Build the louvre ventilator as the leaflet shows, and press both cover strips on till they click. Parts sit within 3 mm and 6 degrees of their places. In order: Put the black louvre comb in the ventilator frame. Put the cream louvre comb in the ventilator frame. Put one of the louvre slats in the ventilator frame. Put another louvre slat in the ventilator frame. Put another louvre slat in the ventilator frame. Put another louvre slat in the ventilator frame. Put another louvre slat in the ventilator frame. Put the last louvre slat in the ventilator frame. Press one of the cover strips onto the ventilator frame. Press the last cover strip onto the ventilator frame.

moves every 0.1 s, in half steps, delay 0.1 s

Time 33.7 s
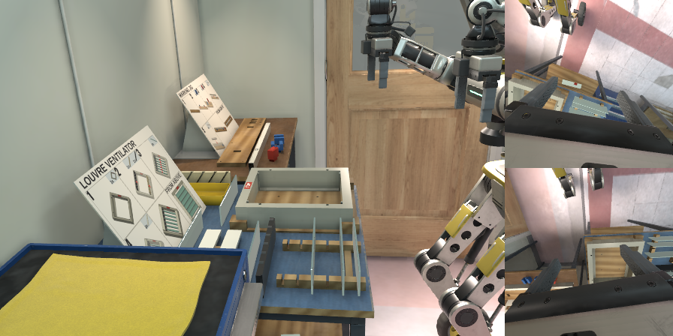C521 R581565587500600500502500400110e602543648 L611568501500600500502500400110e675530473

hold
B500500503
B500500512
B500500525
R501500498 L501500498 B500500537
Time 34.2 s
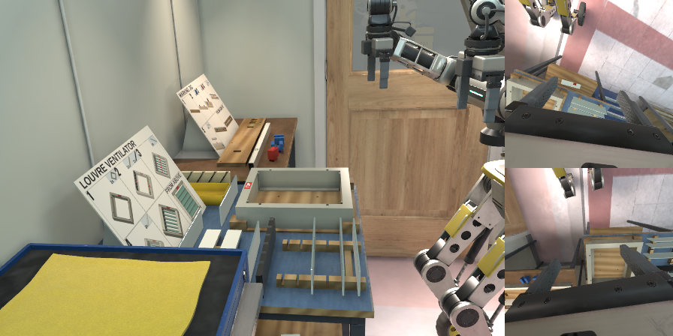C521 R581565585500600500504500400110e601543647 L613568499500600500504500400110e676530472

B500500548
R501500498 L503500499 B500500558
B500500566
B500500571
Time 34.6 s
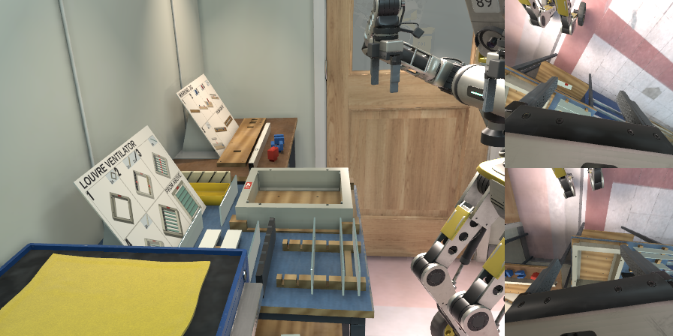C521 R582566569500600500519500402110e593543635 L627568490500600500520500402110e692530473

B500500575
B500500577
R501500498 B500500578
B500500575
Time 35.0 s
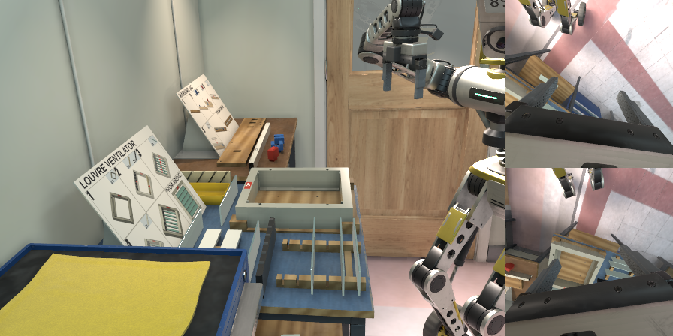C521 R589565547500600500541500409110e585543614 L650568480500600500541500409110e717530478

B500500571
R499500502 B500500564
B500500557
B500500547
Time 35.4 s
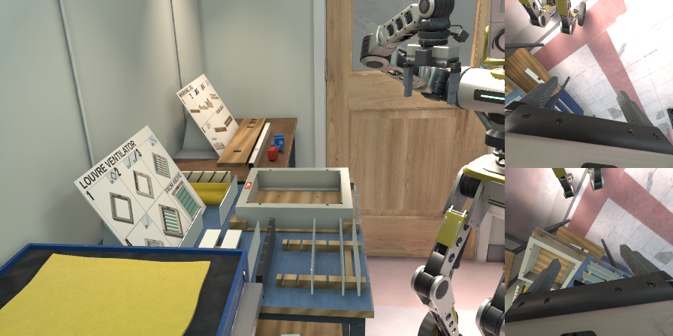C521 R599565529500600500559500419110e581543593 L673568476500600500559500419110e740530488

B500500536
B500500524
R497500501 L498500499 B500500512
L496500499 B504500503
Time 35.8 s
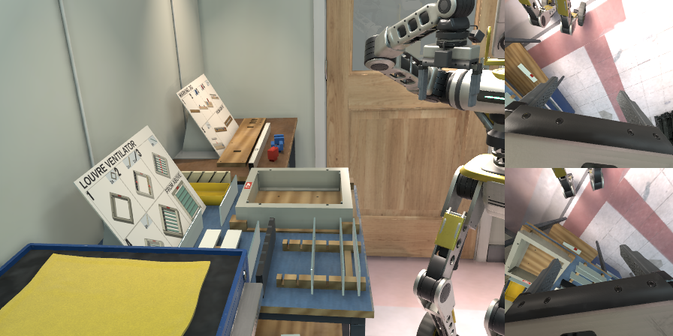C521 R605565521500600500567500425110e581543582 L684568475500600500567500425110e751530495

B515500499
L498500499 B528500499
B541500500
B551500501
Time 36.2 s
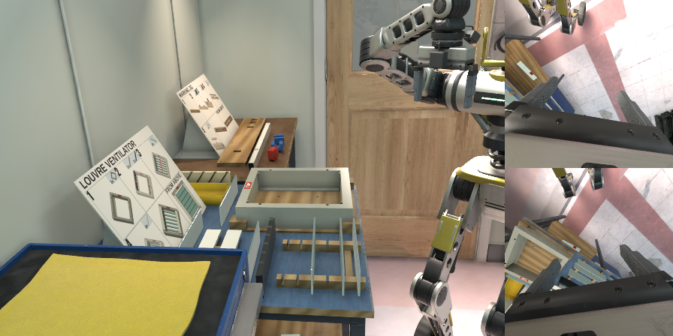C521 R599565516500600500567500425110e576543577 L678568470500600500567500425110e746530492

B558500501
B562500500
B563500500
B562500500
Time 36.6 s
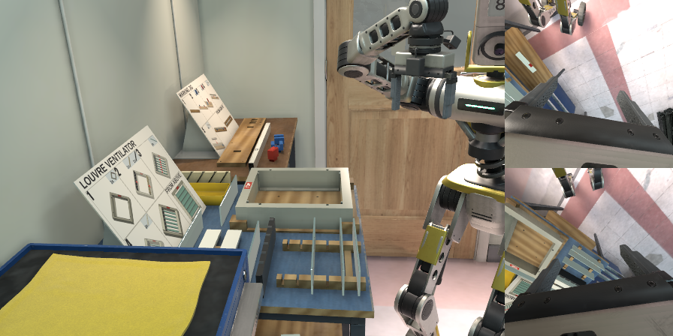C521 R580565499500600500567500425110e559543561 L659568453500600500567500425110e729530476

B557500500
B549500500
B538500500
R503498503 B527500500
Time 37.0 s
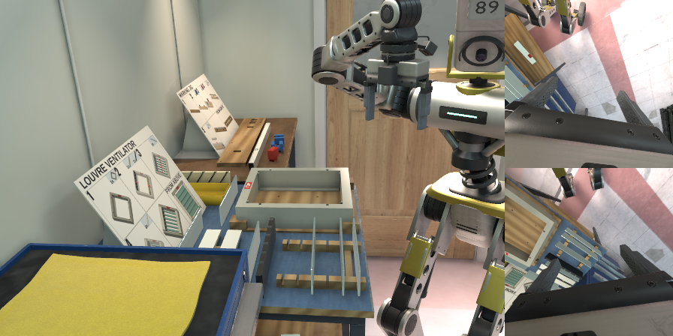C521 R562566483500600500567500425110e540543545 L641568437500600500567500426110e710530459

B514500500
B503500498
B499500494
B499500487
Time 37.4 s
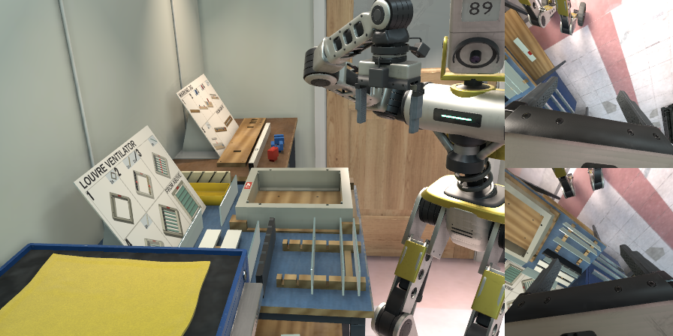C521 R558565480500600500566500425110e534543540 L637568434500600500566500425110e704530454

B500500481
B500500474
R499500502 L499500502 B501500468
L497500501 B501500462
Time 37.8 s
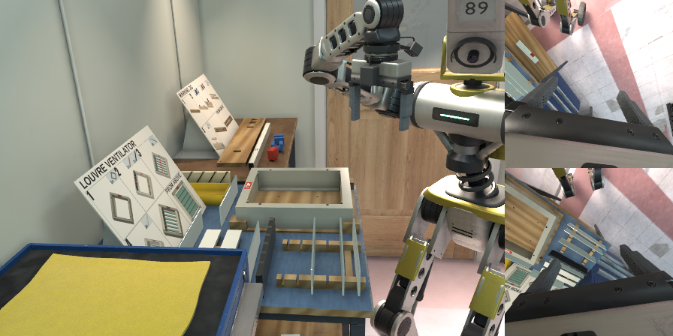C521 R554565486500600500561500421110e535543546 L630568434500600500562500421110e700530451

B501500456
B500500450
B500500445
B500500441
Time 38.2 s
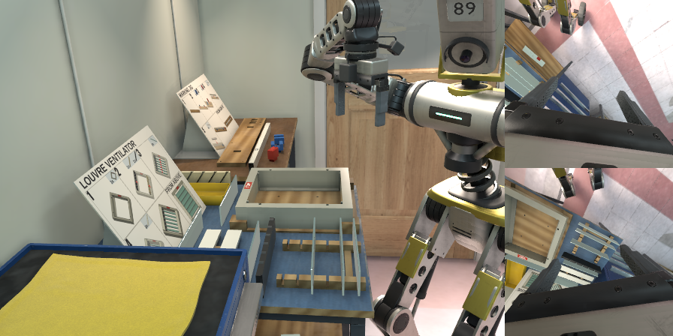C521 R547565497500600500550500413110e535543559 L614568436500600500550500413110e686530443

R499500502 B500500436
B500500431
B500500428
B500500425
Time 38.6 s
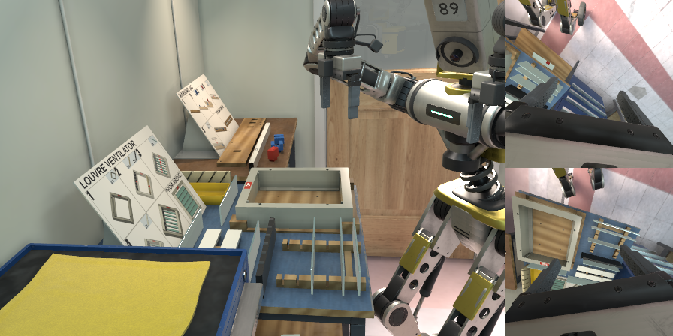C521 R539565516500600500532500405110e539543578 L593568442500600500532500405110e666530435

L498500499 B500500422
B500500419
L499500502 B500500417
B500500415
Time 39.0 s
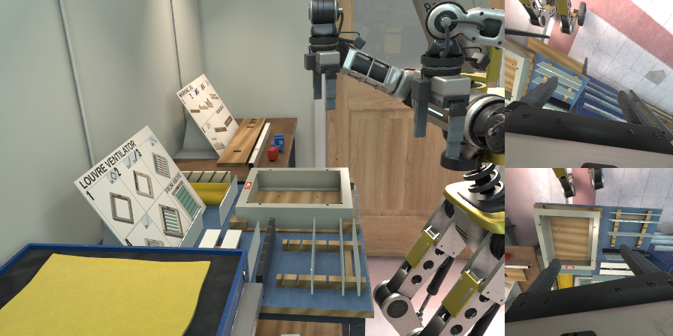C521 R535565539500600500509500400110e550543599 L570568455500600500509500400110e639530431

B500500415
B500500414
B500500414
B500500415
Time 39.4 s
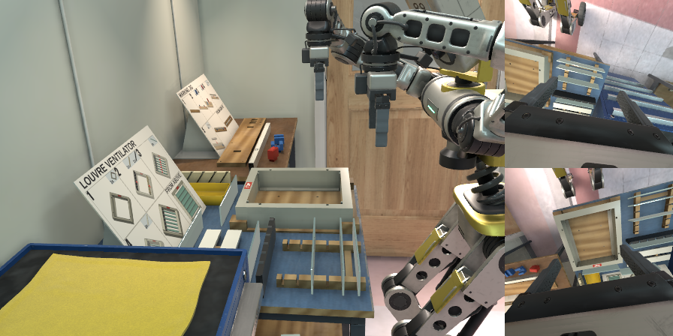C521 R536565565500600500483500401110e566543619 L549568475500600500483500401110e610530434

B500500416
B500500417
B500500419
B500500422
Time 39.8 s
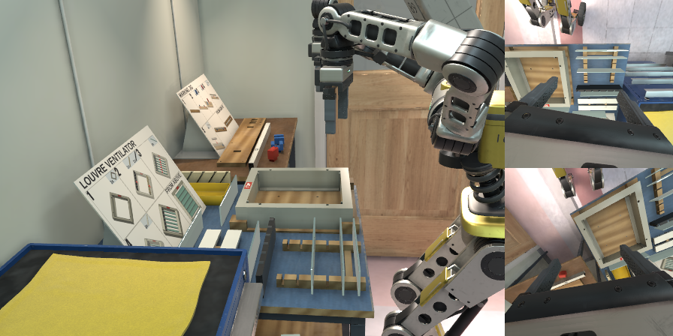C521 R545565589500600500459500409110e587543634 L534568499500600500459500409110e583530444

B500500425
B500500428
B500500432
B500500436
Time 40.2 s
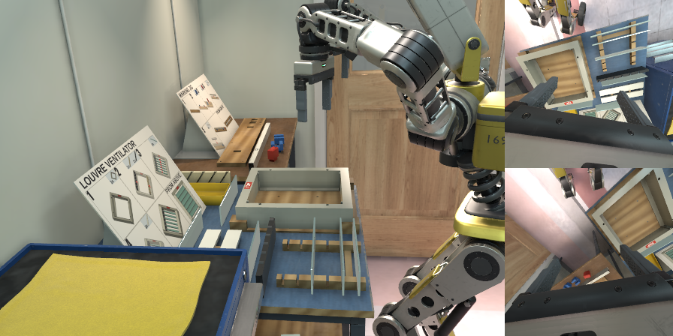C521 R557565608500600500440500420110e608543643 L526568522500600500440500420110e561530458

B500500441
B500500446
L501500498 B500500451
B500500456
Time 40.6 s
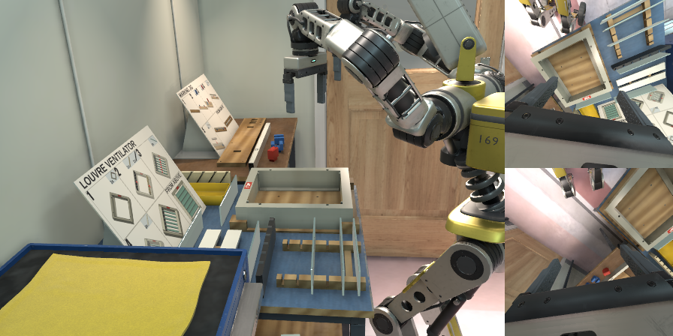C521 R569565621500600500427500432110e626543646 L524568542500600500427500432110e547530473

R498500499 B500500462
B500500468
L498500499 B500500475
B500500481
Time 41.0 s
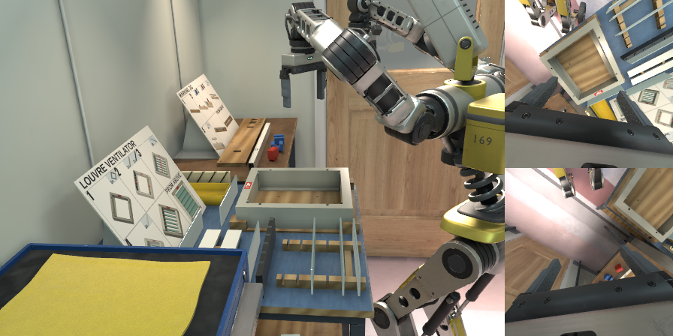C521 R577565628500600500420500440110e638543646 L524568553500600500420500440110e539530484

B500500488
R499500497 L501500498 B500500494
hold
hold
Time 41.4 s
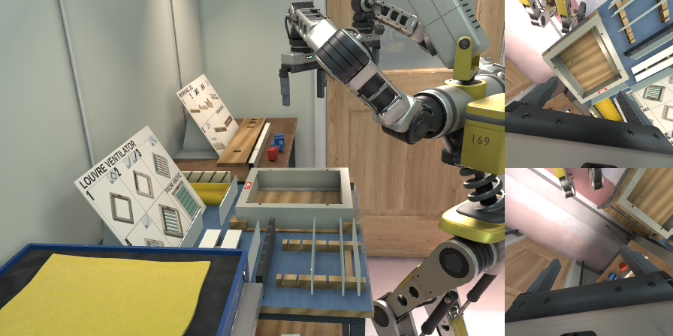C521 R580566629500600500418500443110e642543646 L525568557500600500418500443110e537530488

hold
hold
R530500517e536490512 L489520482500508500494
R562500536e575480522 L478540461500516500484
R583498548e600474522 L471554443500522500500e490562450
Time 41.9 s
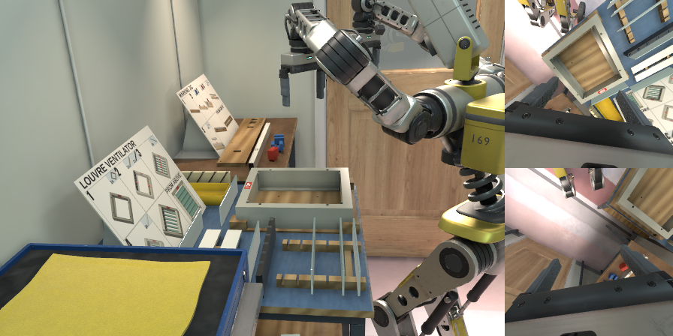C521 R582566631500600500418500443110e645542647 L524570555500600500417500444104e536532486

R592500553e611474515 L466562438500526500491e513548445
R598500555e614476506 L467566436500528500500e528536444
R599500557e611480496 L466568433497530501491e528540448
R599498557e608482488 L464566433497528501500e530538451
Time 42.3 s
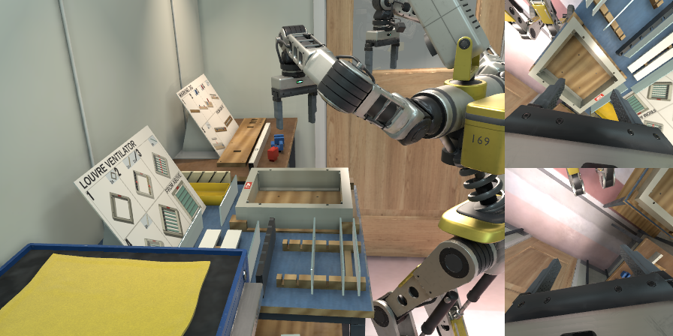C521 R601566642500600500418500443110e668537650 L517583543501600501408501461085e537544475

R597498557e601490484 L464566433500528500490e536530457
R598500555e589504486 L464566433500528500500
R596500554e581512486 L465568431497528501491
R582500549e566516487 L464566433497528501500
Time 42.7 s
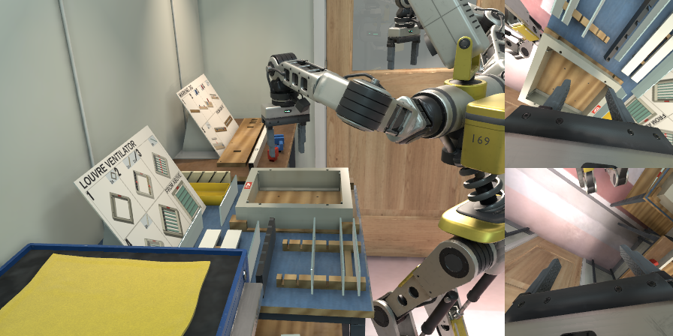C521 R622566654499600500418499443110e690535648 L509597528501600501402501481066e544551465

R565500539e547518493 L464566433499528502491
R537500521 L462566432499528502500
L466564433499526502494
L469556443499522502500
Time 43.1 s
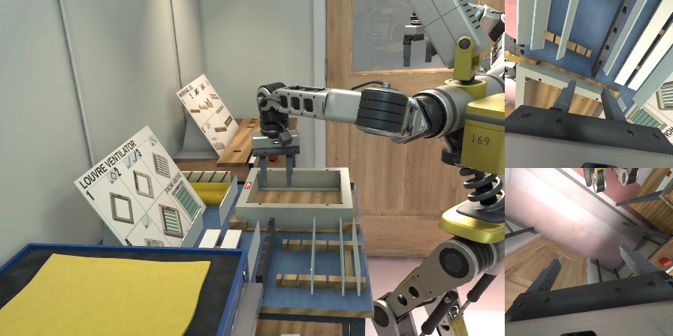C521 R636566662499600500418499443110e701539646 L502611514500600500400500502048e550553461

L477542456499518502500
L487522476
L496506492498504499500
L500500500
